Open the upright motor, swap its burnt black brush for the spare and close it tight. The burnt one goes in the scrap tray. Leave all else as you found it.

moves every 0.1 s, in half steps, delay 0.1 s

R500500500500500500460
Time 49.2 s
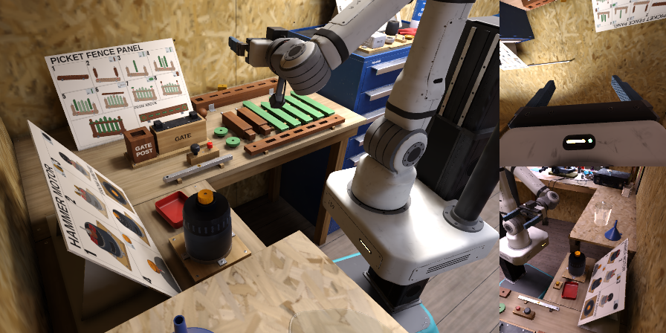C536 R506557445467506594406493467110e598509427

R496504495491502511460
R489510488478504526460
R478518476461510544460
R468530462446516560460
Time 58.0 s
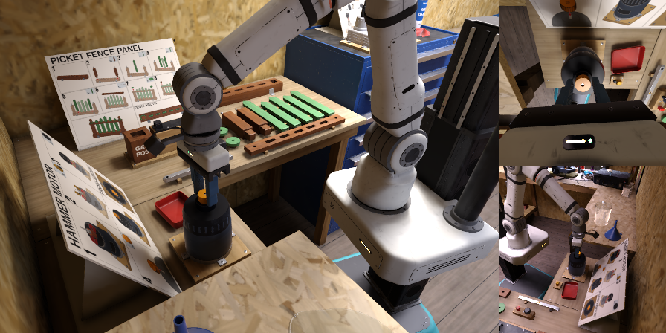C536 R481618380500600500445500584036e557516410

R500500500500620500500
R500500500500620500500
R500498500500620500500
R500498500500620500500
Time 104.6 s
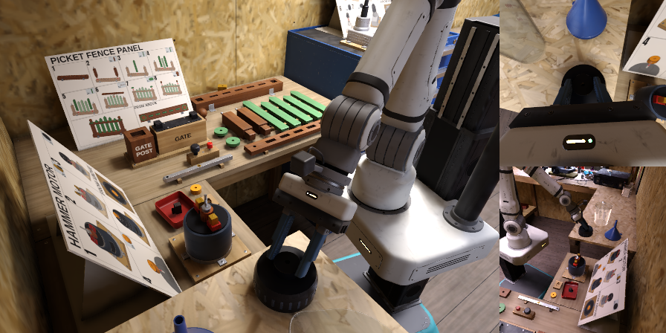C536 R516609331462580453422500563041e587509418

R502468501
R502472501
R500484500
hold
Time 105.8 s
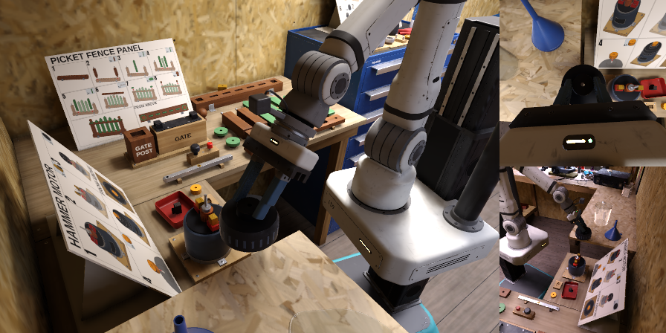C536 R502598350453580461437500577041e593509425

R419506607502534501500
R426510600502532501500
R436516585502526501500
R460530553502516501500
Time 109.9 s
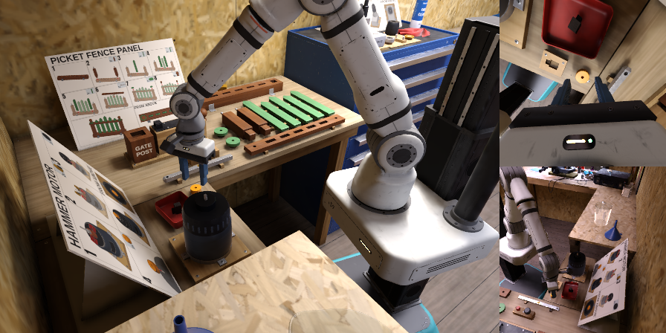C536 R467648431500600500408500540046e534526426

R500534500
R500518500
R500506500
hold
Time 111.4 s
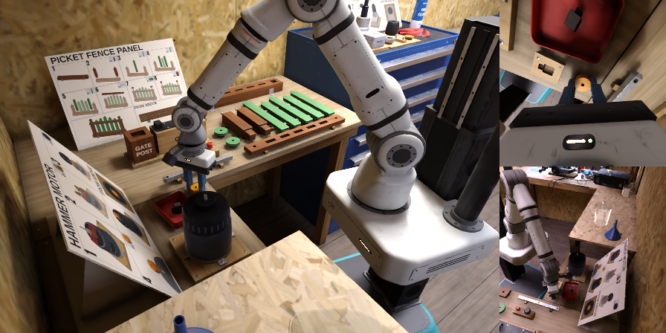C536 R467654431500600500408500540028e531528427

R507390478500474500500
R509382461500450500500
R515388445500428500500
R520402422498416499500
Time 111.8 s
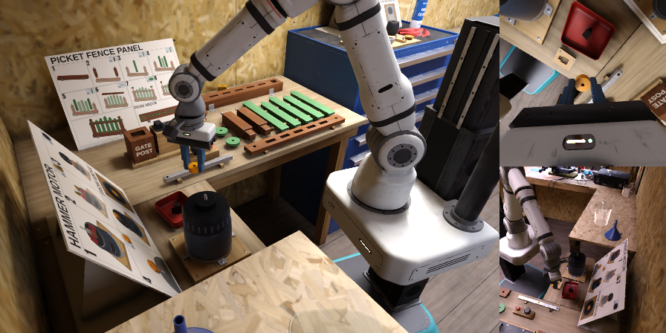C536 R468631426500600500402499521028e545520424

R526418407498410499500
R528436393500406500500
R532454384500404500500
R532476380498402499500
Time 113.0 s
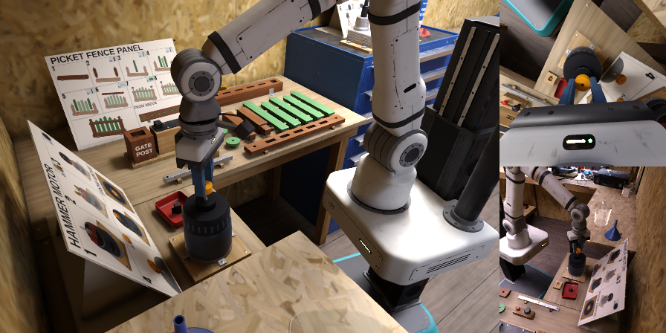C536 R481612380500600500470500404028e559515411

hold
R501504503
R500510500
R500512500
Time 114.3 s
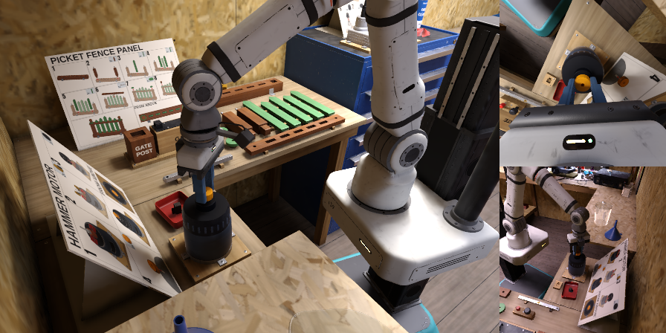C536 R481616380500600500470500405028e558515410

R500508500500550500500
R500504500500594500500
R500504500500616500500
R500504500500622500500
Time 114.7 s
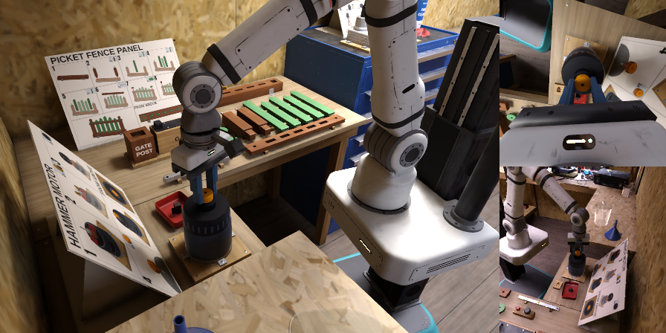C536 R481617380500600500431500428028e557515410

R500504500500622500500
R500504500500622500500
R500504500501622498500
R500504500501622498500
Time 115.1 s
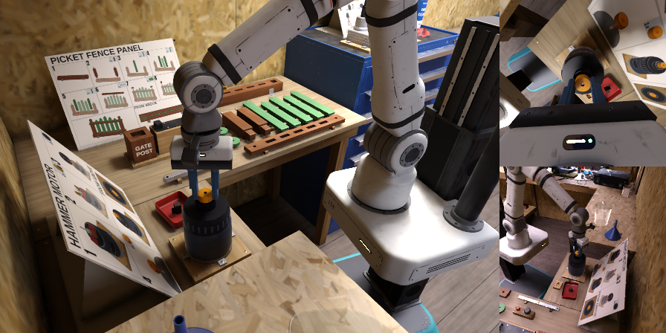C536 R481617380500600500400500510028e557515410

R500504500500622500500
R500504500500622500500
R500504500501622498500
R500504500500622500500
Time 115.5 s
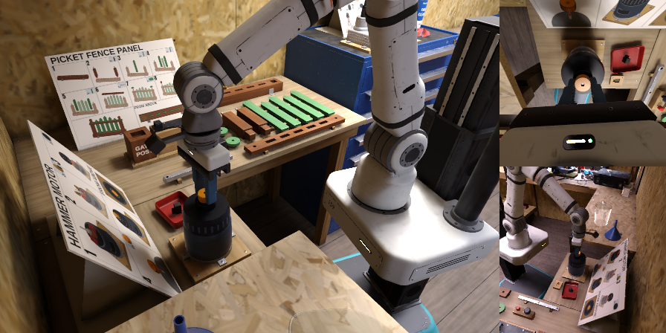C536 R481617380500600500446500584028e558515410

R500504500500620500500
R500504500498620499500
R500504500498622499500
R500504500498622499500
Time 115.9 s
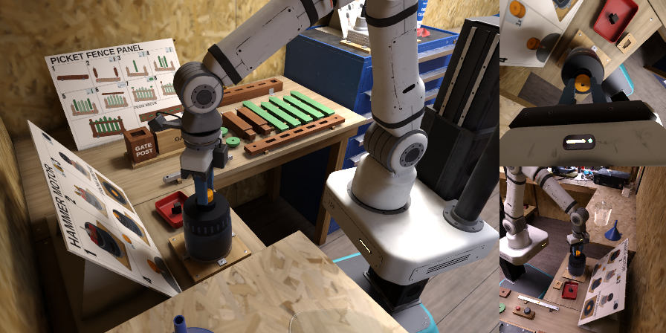C536 R481617380500600500531500595028e557515410

R500504500498622499500
R500504500500622500500
R499504502500622500500
R499504502500622500500
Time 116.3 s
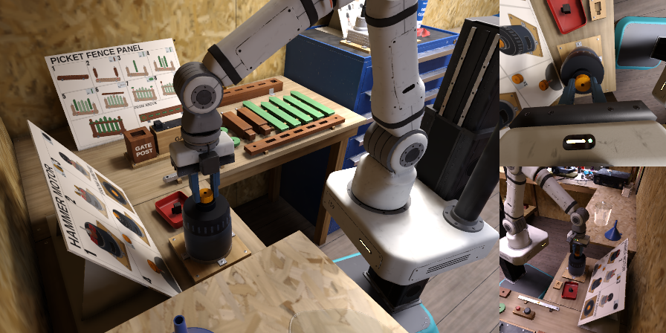C536 R481617380500600500594500535028e557515410

R499502502500622500500
R499502502500614500500
R499502502500572500500
R500502500500526500500
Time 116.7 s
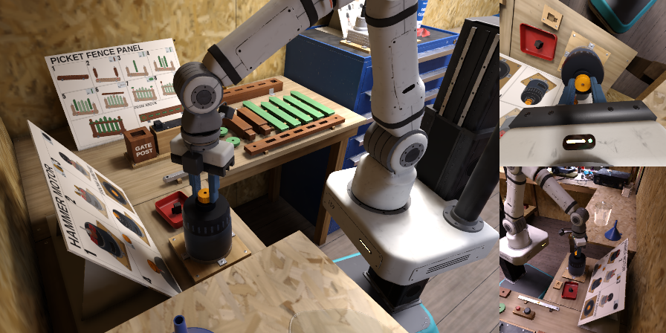C536 R481617380500600500589500454028e557515410

hold
hold
R500502500500500500510
R500502500500500500508
hold
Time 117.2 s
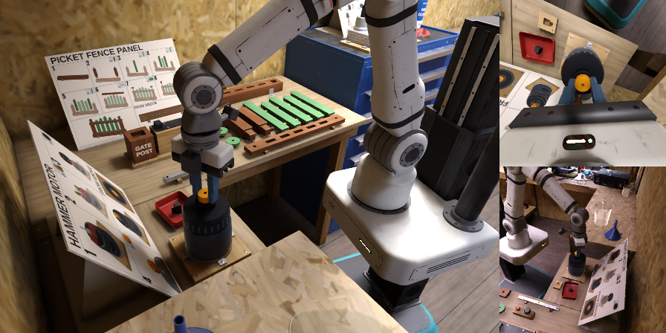C536 R481617380500600500587500450028e557515410

hold
R500500500500492500500
R500498500500452500500
R500496500500406500500
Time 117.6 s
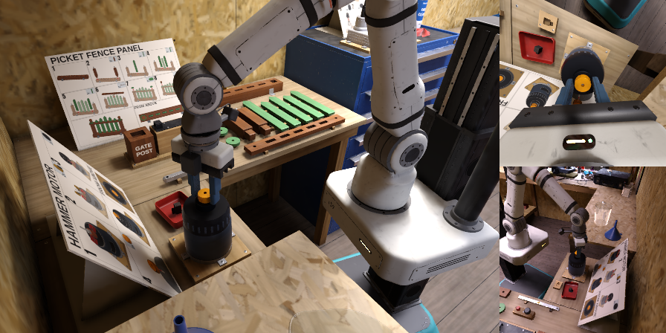C536 R481618380500600500588500452036e557516410

R502496501500384500500
R500498500500380500500
R500500500500380500500
R500500500500380500500
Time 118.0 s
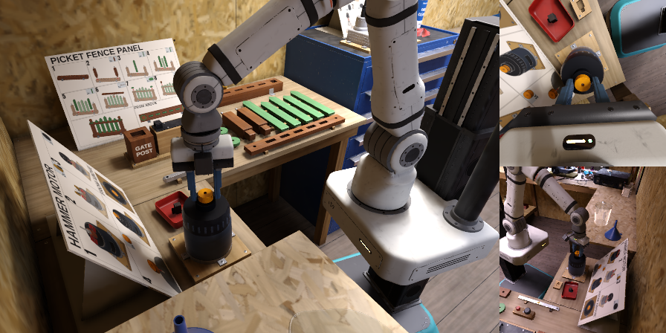C536 R481617380500600500596500527036e558515410

R500500500500380500500
R500500500500380500500
R500500500500380500500
R502500501500380500500
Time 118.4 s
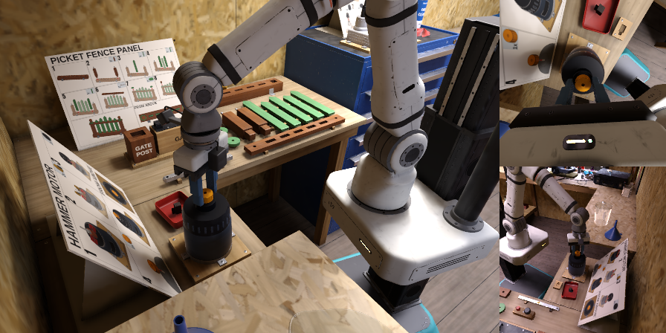C536 R481617380500600500539500592036e557515410

R500500500500380500500
R499500502500380500500
R500500500500378500500
R500498500500378500500
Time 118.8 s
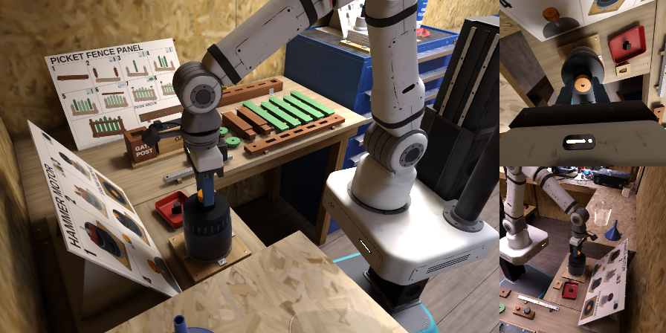C536 R481617380500600500452500588036e557515410

R500498500500380500500
R500500500500380500500
R500500500500380500500
R500500500499380502500
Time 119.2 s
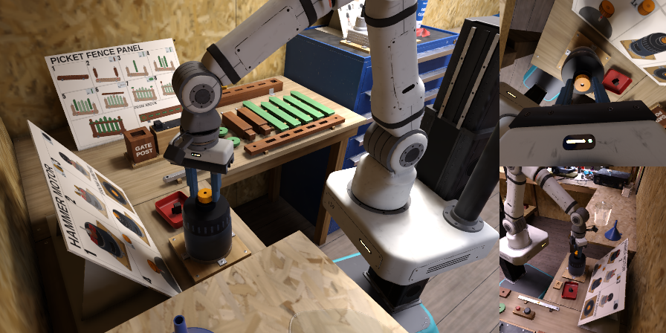C536 R481617380500600500401500517036e557516410

R500500500499380502500
R502500501500380500500
R500500500502380501500
R500500500499388502464
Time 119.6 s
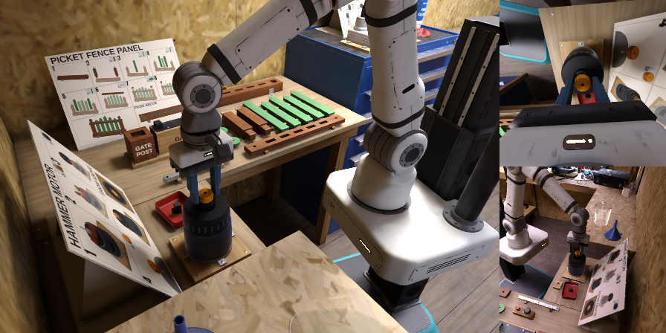C536 R481617380500600500425500433036e557515410

R500498500500430500500
R500498500500474500500
R500500500
hold
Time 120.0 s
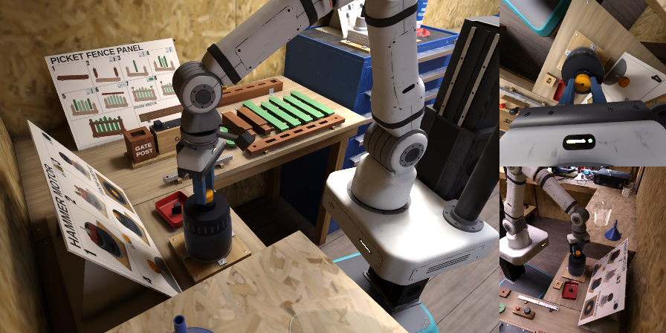C536 R481617380500600500471500404028e557515410

hold
R500500500500550500500
R500500500500600500500
R500500500500620500500
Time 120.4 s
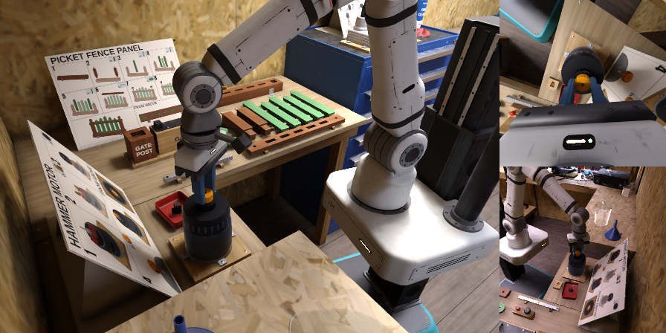C536 R481617380500600500448500415027e557515410

R500500500500620500500
R500500500500620500500
R500500500500620500500
R500500500500620500500
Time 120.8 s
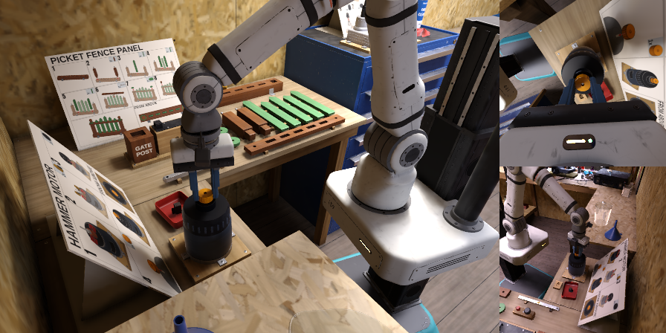C536 R481617380500600500401500487027e557515410

R500500500500620500500
R498500499500622500500
R498500499500622500500
R498500499500620500500
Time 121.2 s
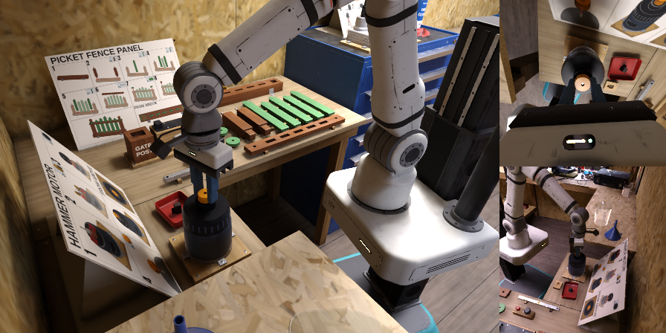C536 R481617380500600500429500570027e557515410

R498500499500620500500
R498500499498620499500
R497500501498620499500
R497500501498620499500
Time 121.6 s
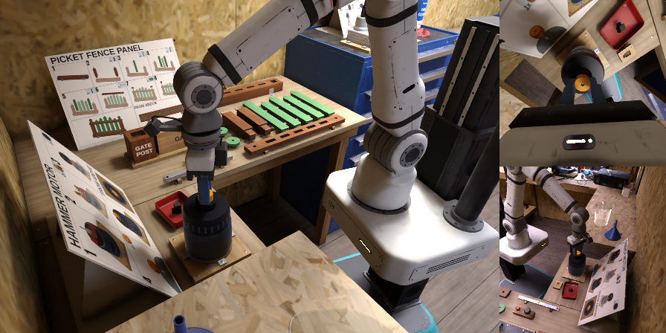C536 R481617380500600500510500599027e558515410

R497500501498620499500
R499500502500620500500
R499500502500622500500
R499500502500622500500
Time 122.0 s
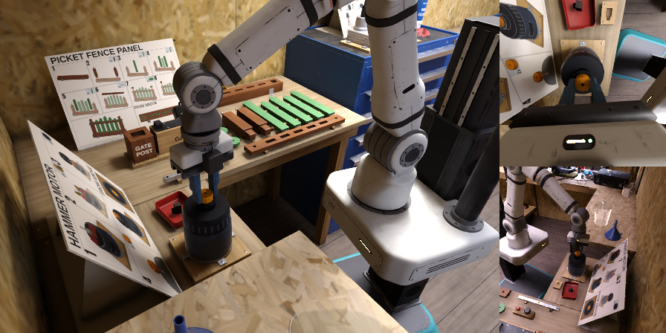C536 R481617380500600500584500554027e557515410

R499500502500620500500
R499500502500620500500
R499500502500612500500
R499500502500570500500
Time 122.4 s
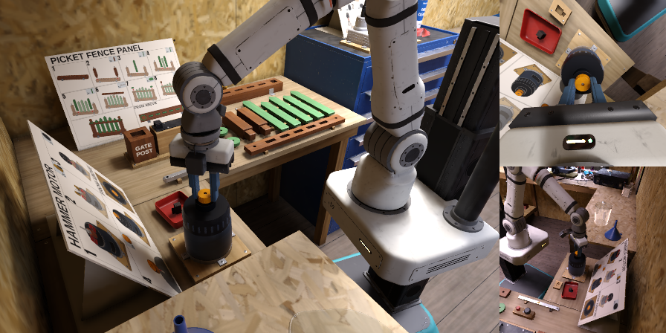C536 R481617380500600500595500468027e557515410

R499500502500526500500
hold
hold
R499500502500498500510
R499500502500498500508
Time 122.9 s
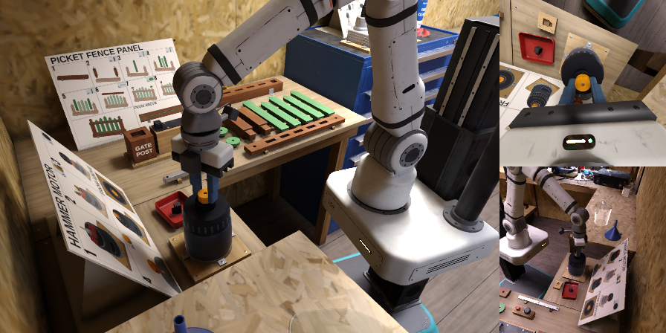C536 R481617380500600500586500449027e557515410

hold
hold
R501500498500492500500
R500500500500450500500
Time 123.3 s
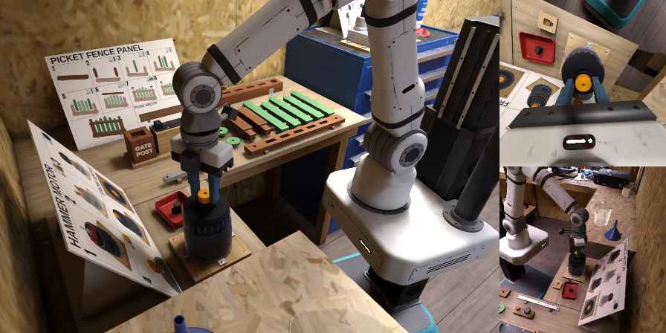C536 R480617380500600500586500450035e557515410

R502500501500406500500
R502500501500384500500
R500500500500380500500
R500500500500380500500
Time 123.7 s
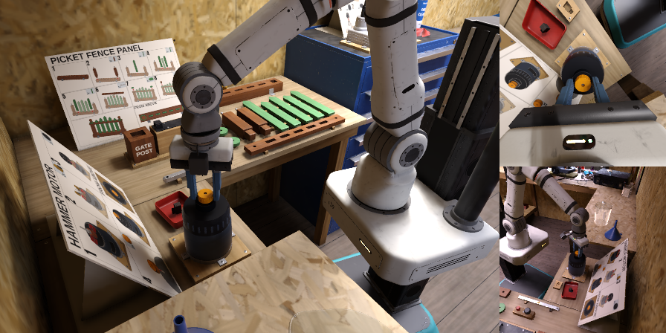C536 R481617380500600500600500505035e557515410

R500500500500380500500
R500500500500380500500
R500500500500380500500
R500500500500378500500
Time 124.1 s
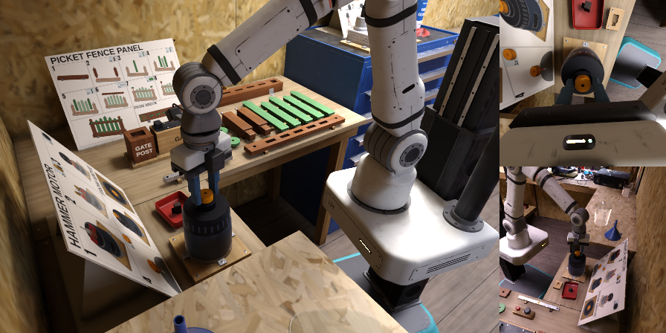C536 R481617380500600500558500581035e557516410

R500498500500378500500
R500500500500380500500
R500500500500380500500
R500500500500380500500
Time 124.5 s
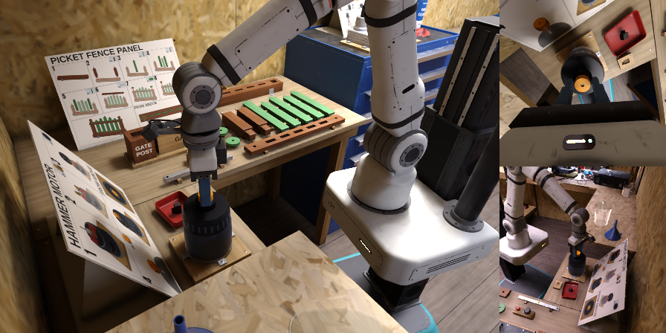C536 R481617380500600500472500596035e557516410

R500500500500380500500
R502500501500380500500
R502500501500380500500
R500498500500380500500
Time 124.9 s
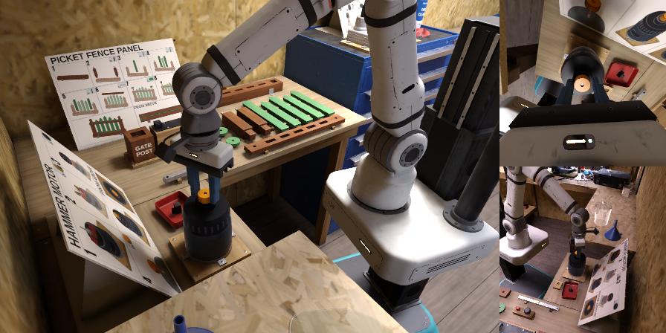C536 R481618380500600500412500548035e557516410

R500500500500380500500
R500500500500380500500
R500500500499380502500
R500498500499380502500
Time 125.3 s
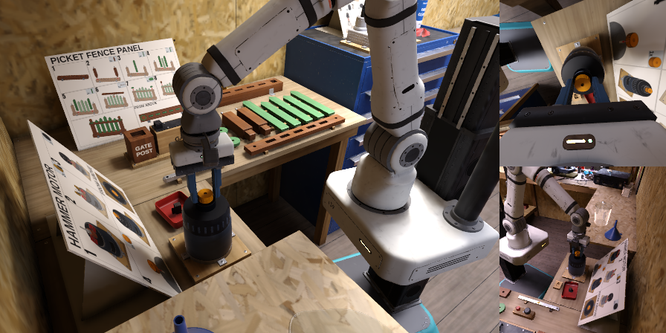C536 R481617380500600501412500452035e557516410

R500498500500388500464
R500500500500430500500
R500502500500474500500
hold
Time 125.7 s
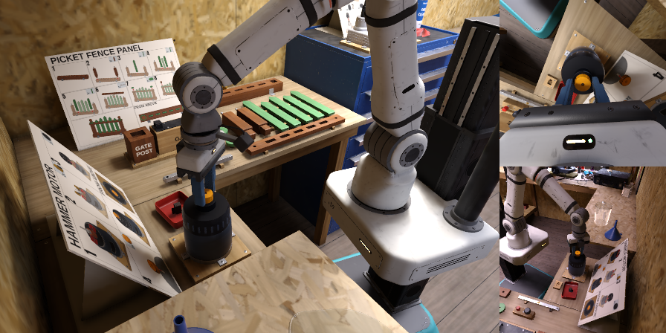C536 R481617380500600500468500405035e557515410

hold
hold
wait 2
R500498500500550500500
R500498500500600500500
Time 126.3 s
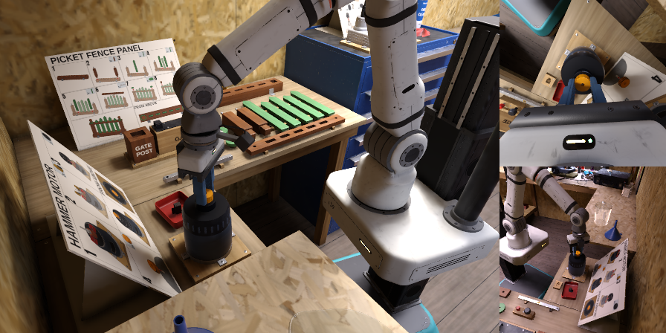C536 R481618380500600500470500405028e557515410

R500498500500618500500
R500500500500620500500
R500500500501620498500
R500500500501620498500
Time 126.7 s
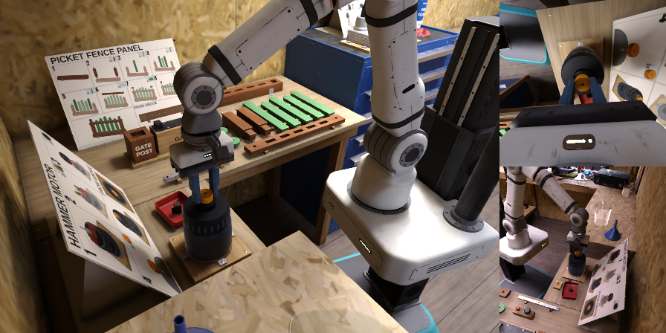C536 R481618380499600500410500455028e557515410

R500500500500620500500
R498500499498620499500
R498500499498622499500
R498500499500622500500
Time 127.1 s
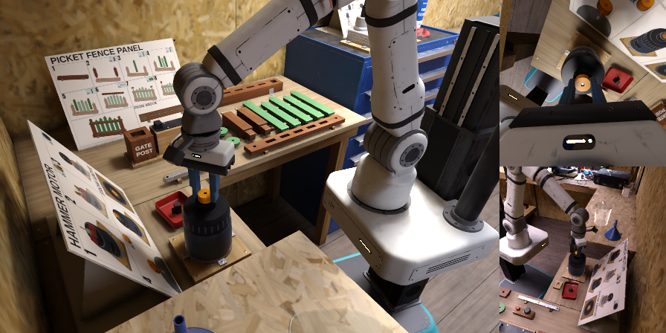C536 R481618380500600501409500542028e557516410

R498500499500620500500
R498500499500620500500
R498500499500620500500
R497500501500620500500
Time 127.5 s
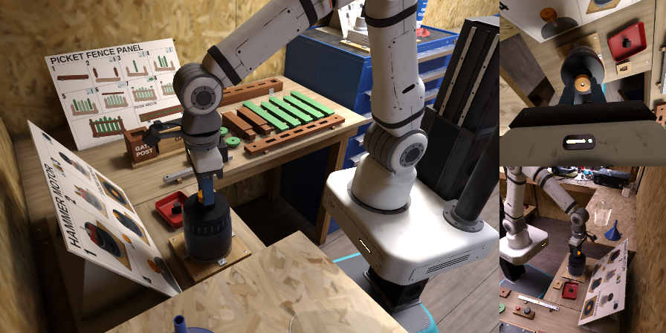C536 R481618380500600500477500597028e557516410

R497500501500620500500
R497500501500620500500
R497500501500622500500
R499500502500622500500
